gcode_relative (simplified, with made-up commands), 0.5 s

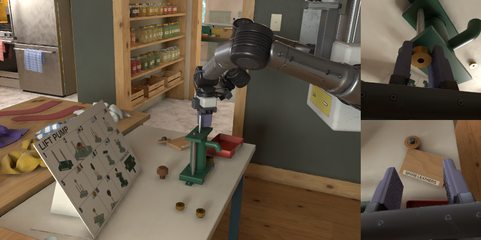R 494 -213 212, 75 -25 -62, -32 -95 0, 57. L 499 11 180, 0 0 -100, -36 93 0, 25. Base. Camera 534 1226 617, 4 -94 -33, -100 -5 3

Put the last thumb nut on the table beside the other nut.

T2 G91 G1 X0.0 Y0.7 Z2.3 A0.0 B0.0 C51.8 S0.0
